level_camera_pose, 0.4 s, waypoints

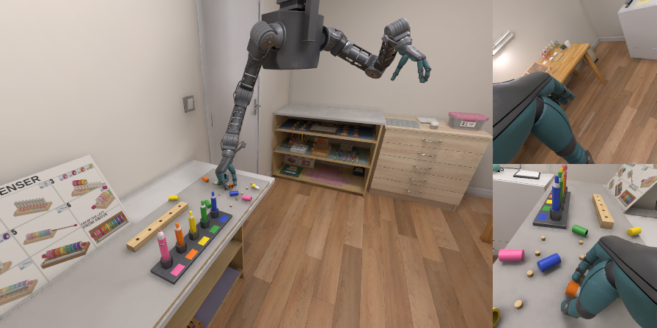R -81 543 901, 31 91 -28, -67 0 -74, 21, tips 15 22 125, 15 71 125, 6 44 74, -10 40 66. L 709 93 1044, 0 100 0, -56 0 83, 96, tips 15 12 123, 21 -106 124, 4 -106 125, -13 -107 122. Base. Camera 570, -1 43 90, 100 1 0
R480636475531591472433500426021t500500500i500500500m500500500r500500500 L677523511500600500444500583096t500500500i500500500m500500500r500500500 B500500500

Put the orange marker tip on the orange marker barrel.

R480636475531591472433500426018t500503500i500497500r500500499
